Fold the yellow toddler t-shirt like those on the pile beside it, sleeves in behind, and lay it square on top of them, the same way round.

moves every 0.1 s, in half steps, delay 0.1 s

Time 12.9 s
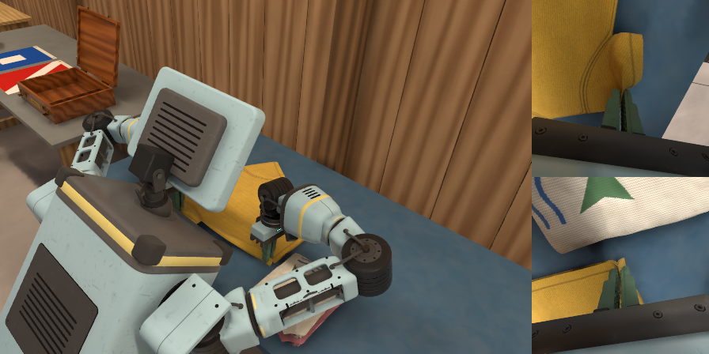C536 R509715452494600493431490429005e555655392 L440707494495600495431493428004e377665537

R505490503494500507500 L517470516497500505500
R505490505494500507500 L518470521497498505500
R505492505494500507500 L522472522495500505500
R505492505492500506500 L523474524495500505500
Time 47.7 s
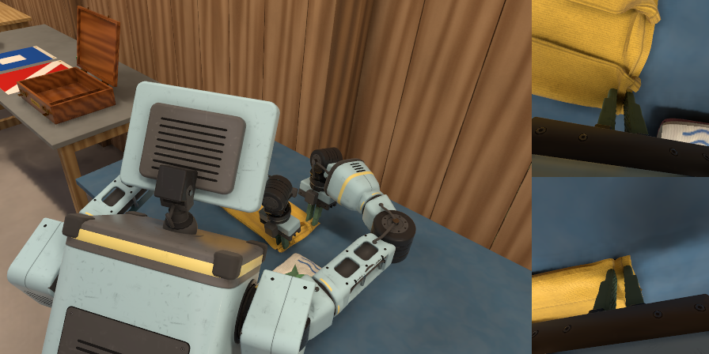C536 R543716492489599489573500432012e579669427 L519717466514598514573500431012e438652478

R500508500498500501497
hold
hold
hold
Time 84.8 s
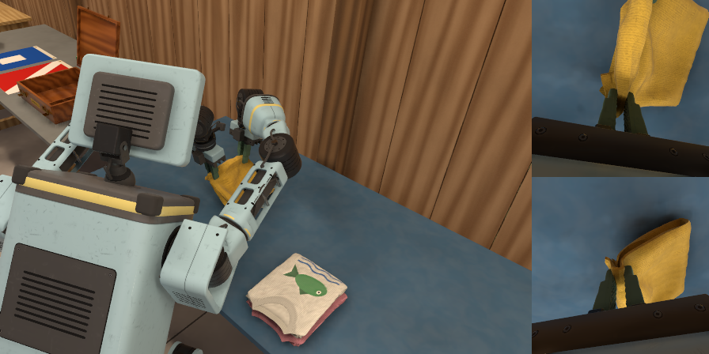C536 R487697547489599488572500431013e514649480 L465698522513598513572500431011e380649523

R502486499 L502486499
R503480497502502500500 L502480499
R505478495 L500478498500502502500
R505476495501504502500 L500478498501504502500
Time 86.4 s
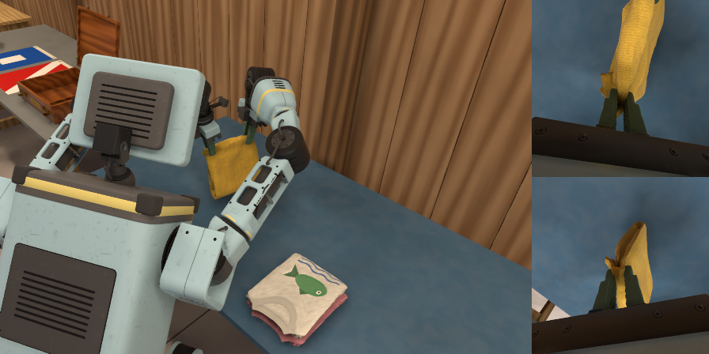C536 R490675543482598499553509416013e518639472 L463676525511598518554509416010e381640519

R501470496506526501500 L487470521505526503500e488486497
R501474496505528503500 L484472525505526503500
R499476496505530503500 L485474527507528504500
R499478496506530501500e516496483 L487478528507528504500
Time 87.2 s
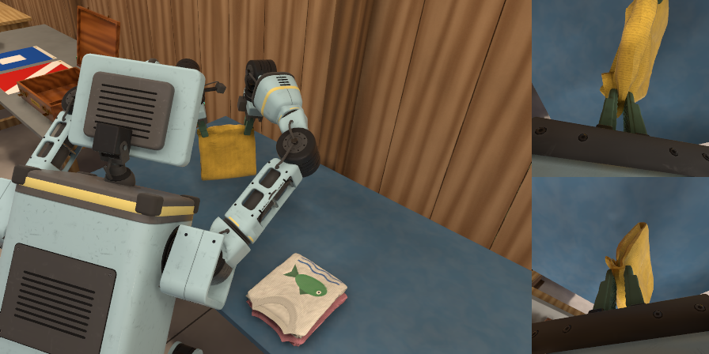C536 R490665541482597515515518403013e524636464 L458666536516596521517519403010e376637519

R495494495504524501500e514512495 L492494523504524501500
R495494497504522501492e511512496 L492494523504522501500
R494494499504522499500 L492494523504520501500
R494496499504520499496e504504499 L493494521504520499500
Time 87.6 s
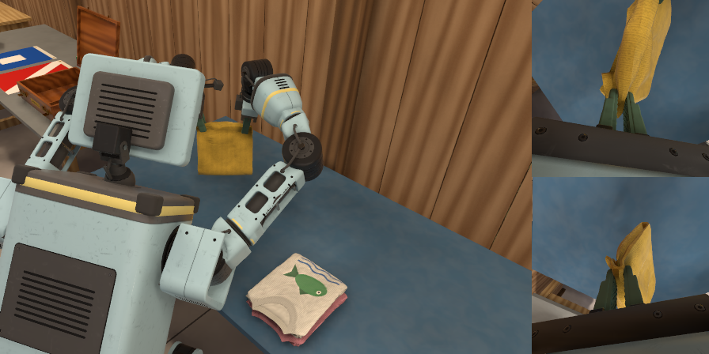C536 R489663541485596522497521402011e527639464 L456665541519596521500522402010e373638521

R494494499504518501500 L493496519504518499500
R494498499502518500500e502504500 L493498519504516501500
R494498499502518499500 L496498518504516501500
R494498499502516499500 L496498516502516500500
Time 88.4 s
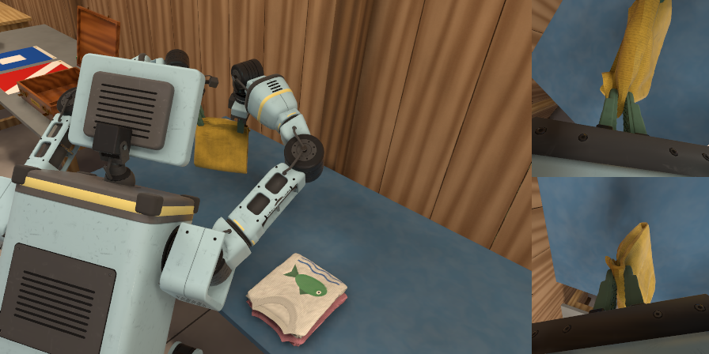C536 R486662540491595529474526407012e528640464 L454664548524595520478526406010e370640523

R500500500
hold
L498500500500500500500
hold
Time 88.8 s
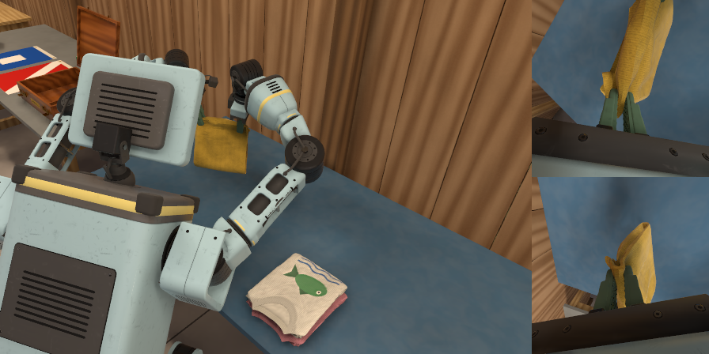C536 R486662540492595529473526407012e528641464 L454664549525595521477526406010e370641523

hold
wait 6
B498499498
B494495493
B487489486
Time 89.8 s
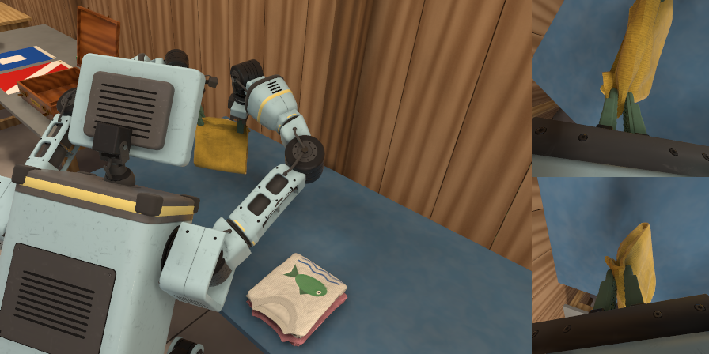C536 R486663539492595529473526407012e528641464 L455664548525595520477526406010e370641523

B480484479
B474479472
B468475466
B464472461
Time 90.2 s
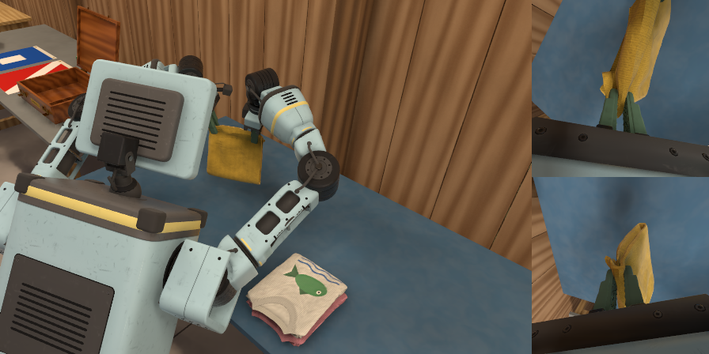C536 R500662522494595530466526409012e535641446 L469664533526595518470526408010e381641515

B460470457
B458468455
B456467454
B455466453
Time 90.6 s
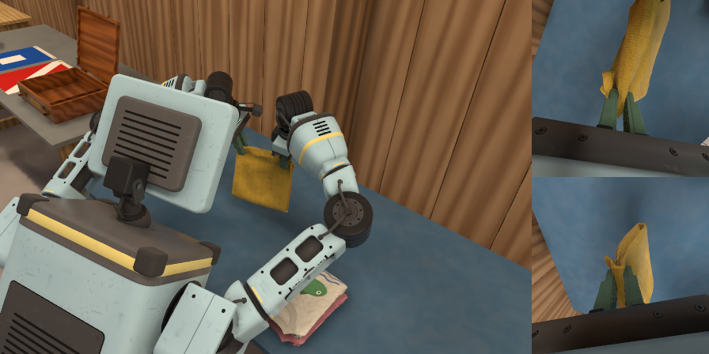C536 R522662487498595530455526415012e546641409 L492664502528595515458526413010e402641497

B456467453
B458468455
B462471459
B466474463
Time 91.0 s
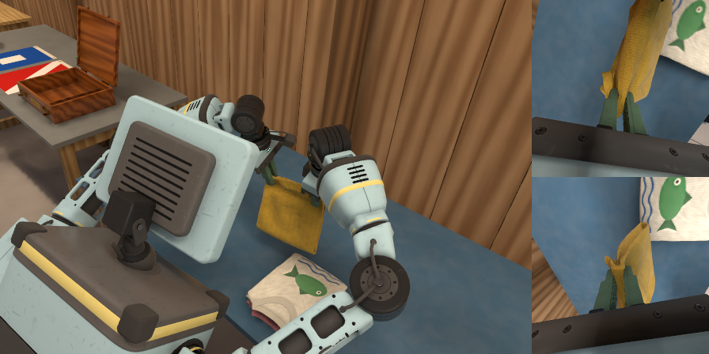C536 R539662446502595531443526422012e552641366 L512663465530595511446526420009e422641473

B471477468
B476481474
B482486481
B490492488
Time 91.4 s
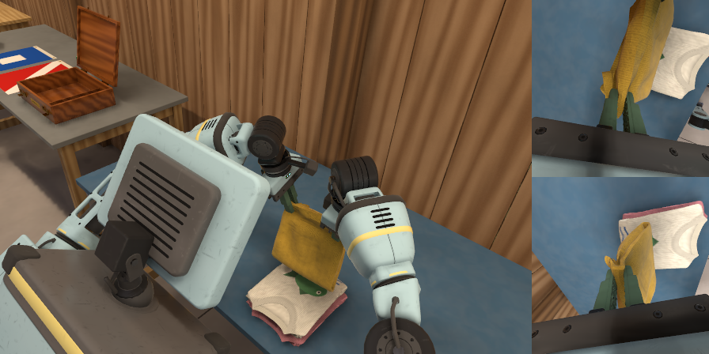C536 R548662419505595530436526428012e553641335 L522663441531595508439527425009e434641455

B496497495
hold
hold
hold
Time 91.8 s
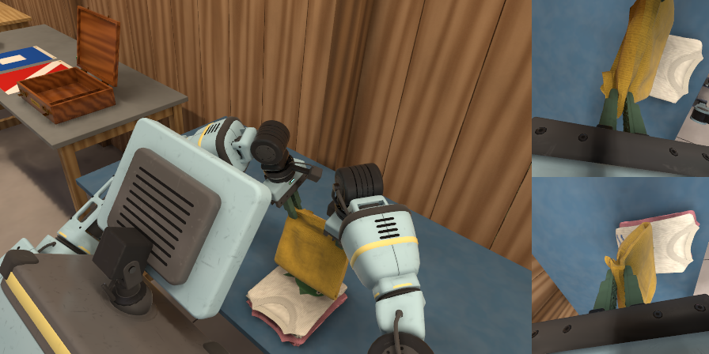C536 R548662416505595530435526428012e553641329 L523664438531595508438526426009e437641451

hold
hold
R500500500
hold
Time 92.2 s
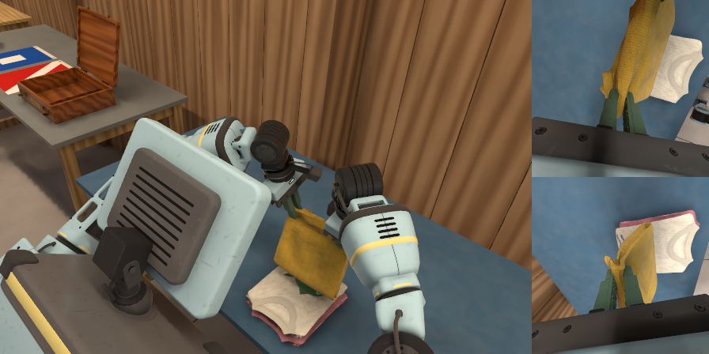C536 R548662416505595530435526429012e553641329 L523664438531595508438526426009e437641452

hold
R500500500
hold
R503500505 L503500505
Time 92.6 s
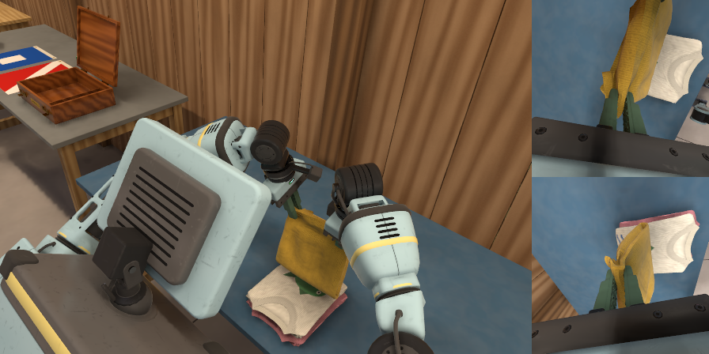C536 R548662416505595530435526429012e553641329 L523664438531595508438526426009e437641452

R509500513503502497500 L509500513503500497500
R514500518505502495500 L514502518505500495500
R516502518507500496500 L516500520507500496500
R516502518505500495500 L516500520507500496500
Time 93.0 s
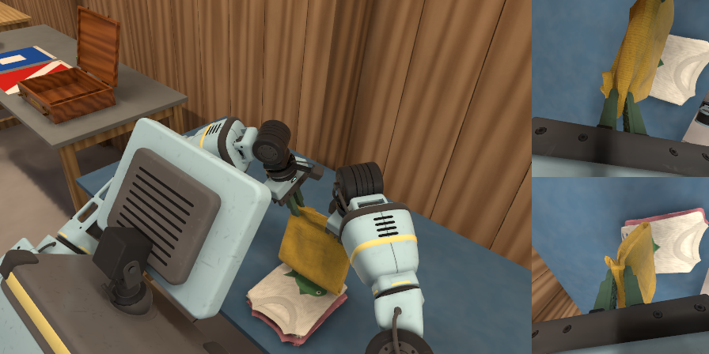C536 R550662419508594532435529430012e552641330 L526664440533594510439530426009e437641451

R518502521505502495500 L515502522507500496500
R515502522508502494500 L515504522505500495500
R516502520508502494500 L518502521506500493500
R518502521508502494500 L516502520508500494500
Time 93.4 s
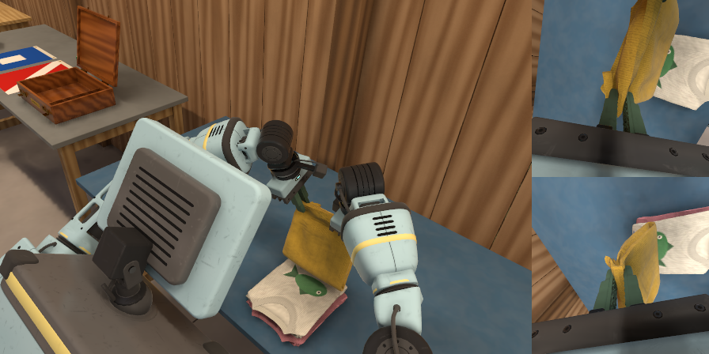C536 R554663423512592537436535431012e552642332 L529664445537592514441535428009e438642451

R516504520505502495500 L516504520508500494500
R516504520507502496500 L516504520508500494500
R516504520508502494500 L515504522507500496500
R514506518508502494500 L514506518507502496500
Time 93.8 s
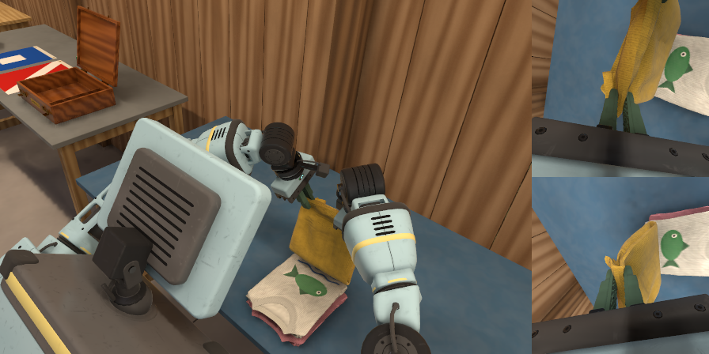C536 R558664428516590541437541434012e552643333 L533665450541589519443542429009e439643451

R512506517507502496500 L514506518508500494500
R512510517507502496500 L512510519506500493500
R512514517506502493500 L512514519506500493500e499502506
R512518517506502493500 L512520517507500496500
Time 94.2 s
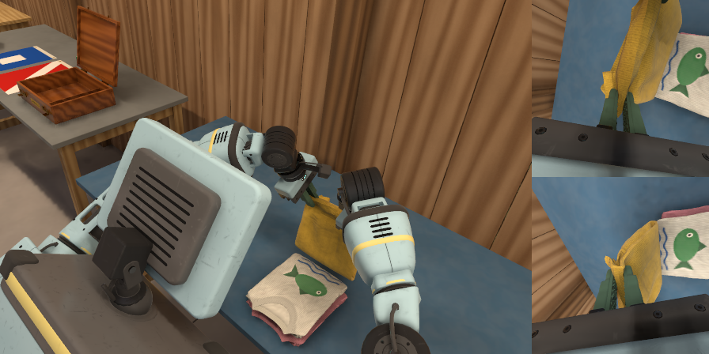C536 R561666432520587545438547437012e552644334 L536667454545586523444547431009e439645452

R511522515507502496500 L511520515507500496500
R508524510507502496500 L509524513505500495500
R503520505505502495500 L504520507505500495500
R497516497505500495500 L496518499505500495500
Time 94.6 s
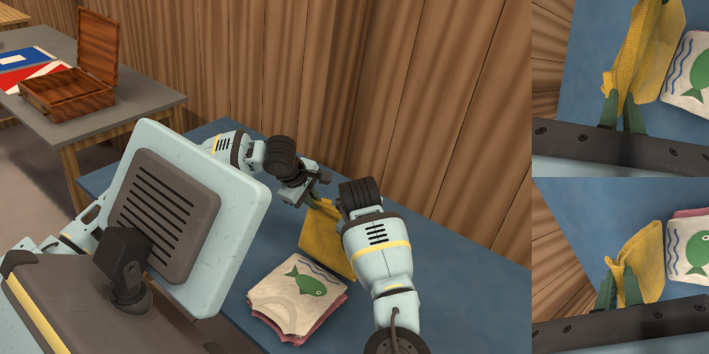C536 R563671434524584549440552440012e554647334 L538672457548584527446552434009e438646454

R491514487505500497500 L489516487505500495500
R482516479503500497500 L482514479
R477514474503502497500e509500471 L477514476503500497500
R476514472505502497500e508496467 L475514476503500497500
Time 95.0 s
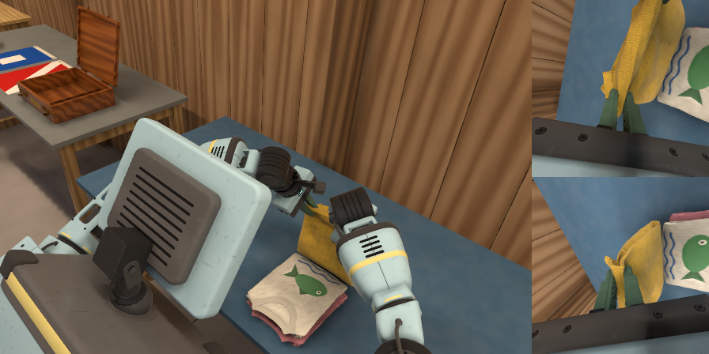C536 R560674431527582551441556441012e556649330 L535675454550581529448556435009e435648457

R476514472 L475514474503500497500
R476514472502500499500 L475514474505500497500
R476514472503500497500 L475514474
R476514472 L475514474502500499500e486496507
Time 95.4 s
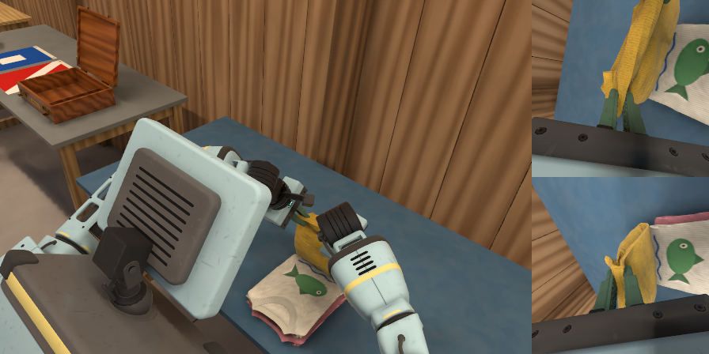C536 R555677425528580553442558443012e557649324 L530679448553579531450559437009e431648460

R476514472502500499500 L474514471502500499500e486492505
R476514472502500499500 L476514472503500497500
R475516474503502497500 L475518474503498497500
R477520474503502497500 L475520474504498499500
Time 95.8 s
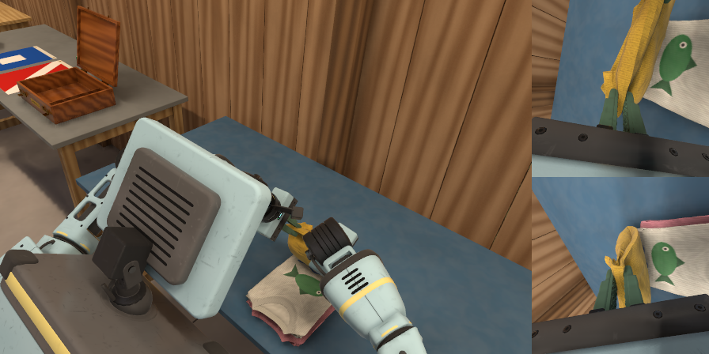C536 R549680419530578555443561444012e559650318 L524682442554577533451561438009e428648461

R478520472503500497500 L477520474504500499500
R480520473505500497500 L479520474503500497500
R479522474 L479522474503500497500
R479522476502500499500 L479522476505500497500
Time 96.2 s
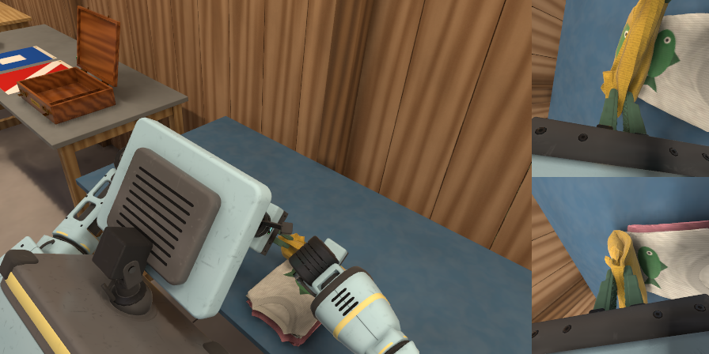C536 R544685413532576557445564447012e560652314 L519686436556575535453563439009e426649463

R481522477503500497500 L481524477505500497500e498496500
R483522477503502497500 L482522479e500500500
R484520480503502497500 L484520480502500499500e504504499
R486520482502500499500 L485520484503498497500e504504499
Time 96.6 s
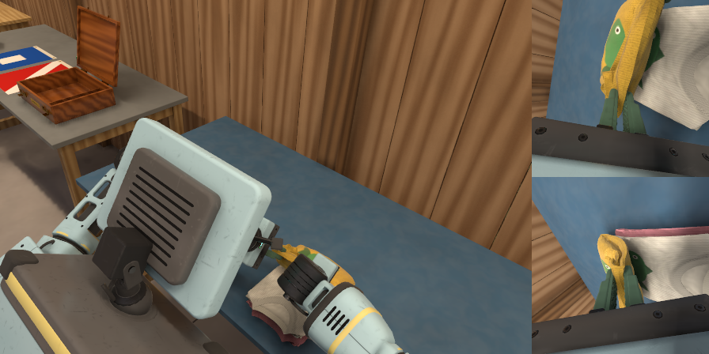C536 R540690409534574558446566448012e561654311 L515691431557573537454566440009e426649463

R489520485502500499500 L489518487
R491518486 L489520487502500499500
R491516487502500499500e500500492 L491518487
R491516487502500499500 L490516489502500499500
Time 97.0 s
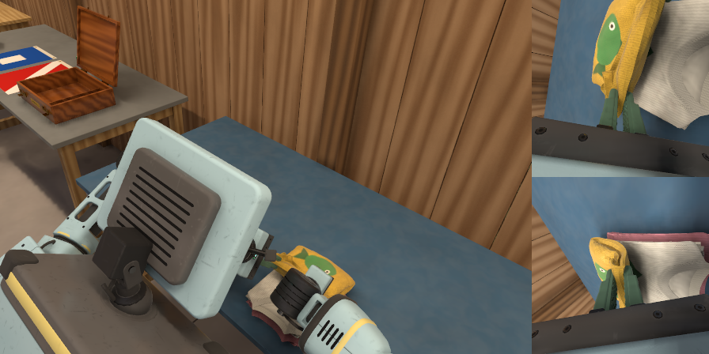C536 R537694405535573559446567449012e561656309 L513696428558572538455568441009e427650463

R492514490 L492514490
R494514492502502499500 L494516492
R496514493 L495516495502500499500
R497510495 L495510495
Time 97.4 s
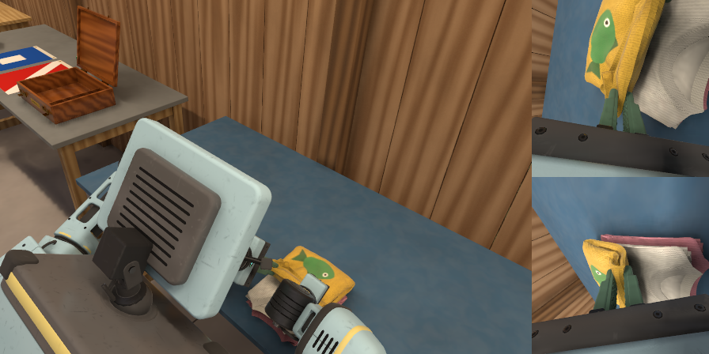C536 R536698403536571561447569450012e561656308 L511699426559571539456568442009e428652463

R499504498
L500500500
hold
hold
L500500500
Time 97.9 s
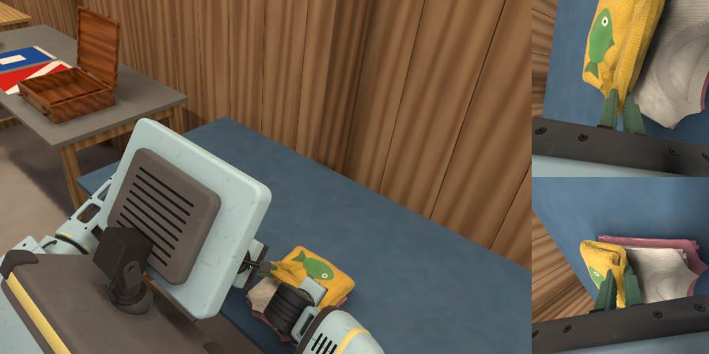C536 R535699403536571561447569451012e562657308 L511700425559570539456569442009e428652463

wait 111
R499500498500500498500 L499500498
R497502495 L497502497502498499500
R496504493502500499500 L495504495
R496504491502500499500 L494504492503500497500
R496502491503500497500 L494504492503500497500
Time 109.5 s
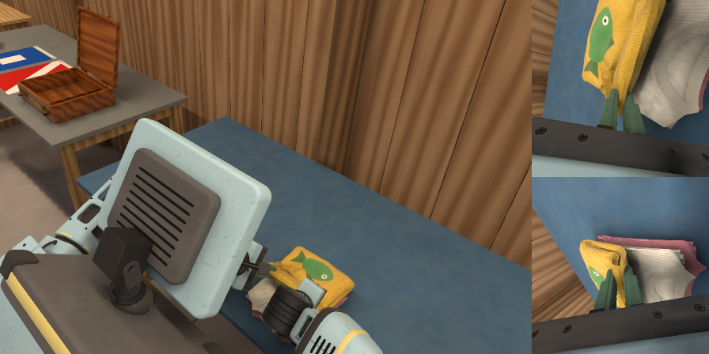C536 R535699402536570561448570451012e562658307 L510700425559570540457570442009e429652462

R492504490503500497500 L492504492
R492504490505502497500 L492504492502498499500
R494504490505502497500 L492504490505498497500
R494504490503500497500 L494504490
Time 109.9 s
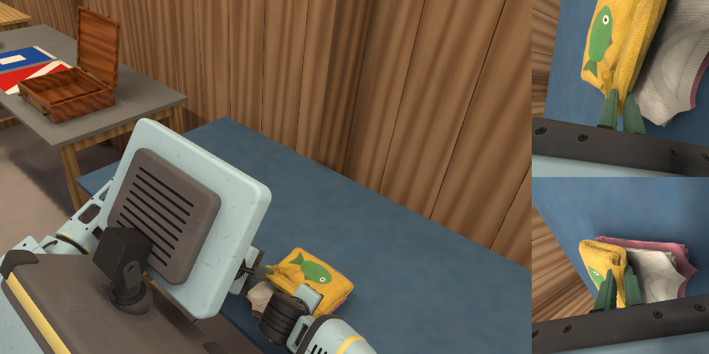C536 R533700400538568563449572453012e562658307 L508701423561568542459572444009e430653462

R494504490 L494504492502500499500
R496502493502500499500 L495502495503500497500
R497502495 L497502495e503494497
L497502497e501490496
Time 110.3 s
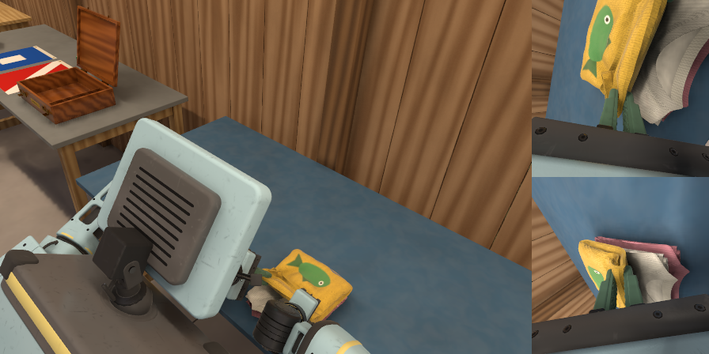C536 R532701398539566564451574454012e562659306 L507702421562565543461574445009e431653461

L498500500e500496498
hold
hold
hold
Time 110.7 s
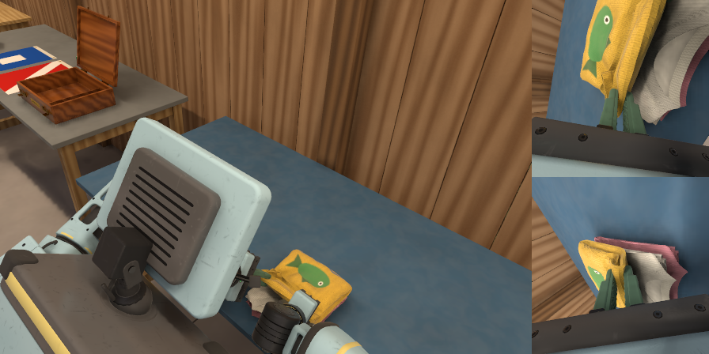C536 R532701398539566564451574454012e562659306 L507702421562565543461574445009e431652461

hold
L500500502
hold
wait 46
R500498498500500500528 L500498500500500500531
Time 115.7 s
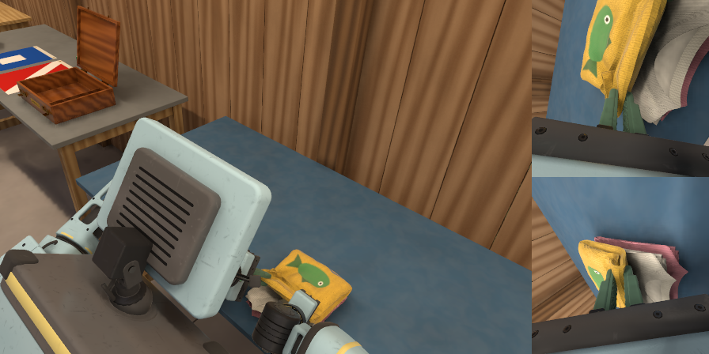C536 R532701398539566564451574454012e562659306 L507702421562565543461574445009e431652461

hold
R499500498498500500500 L498498500500500502500
R496500499498500501500 L496500499497500503500
R496498499498500501500
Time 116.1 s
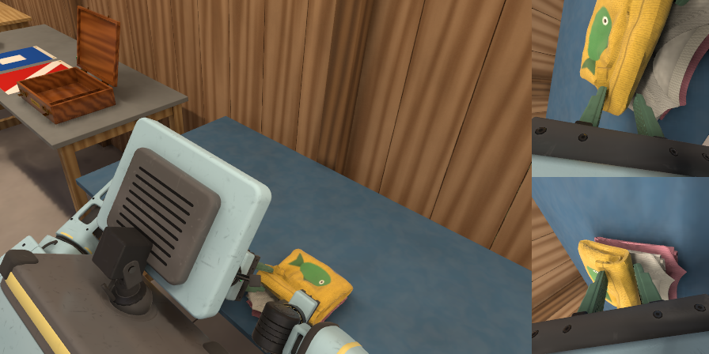C536 R532701398539567564451573453040e562659306 L507702421562566543460573445040e431652461

R499498498498500501500 L499500498498500501500
R499500498497500503500 L497498495497500503500
R497500495497500505500 L497500495497500505500
R495500495495500505500 L495500497495500505500
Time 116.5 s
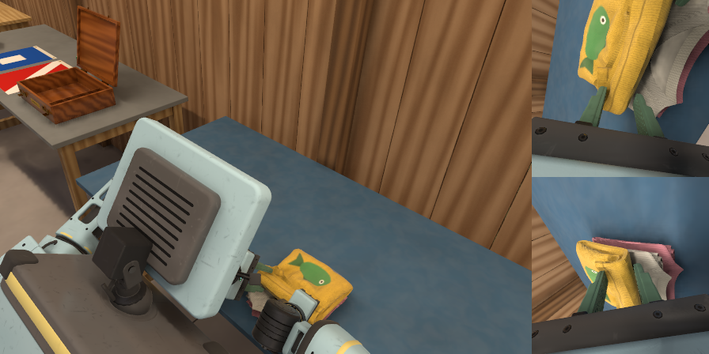C536 R531700397537569562449571452040e562659306 L506702420560568541458571443040e431652461

R493500494493500504500 L493500494493502504500
R492500492493500504500 L492500492493502504500
R490500489492498506500 L488502489492500506500
R487502487490498508500 L487502487491500510500
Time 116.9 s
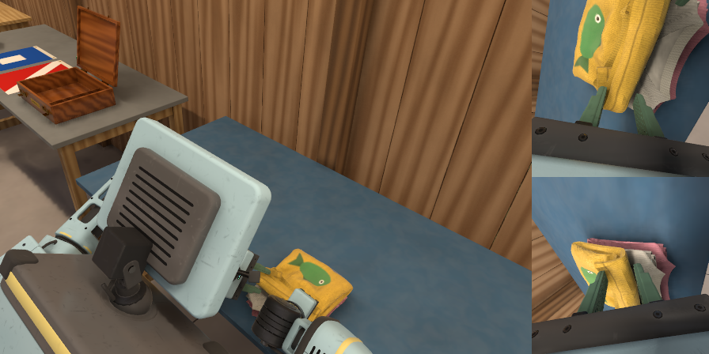C536 R529700396535573559446567448040e562658306 L504702419558573537455566440040e430652462

R485502484489500510500 L487502485489502510500
R485502484489500510500e497488497 L485502484489502510500
R487502485489500510500e494486499 L483502484489502510500
R485500484489498510500 L485500484489502510500
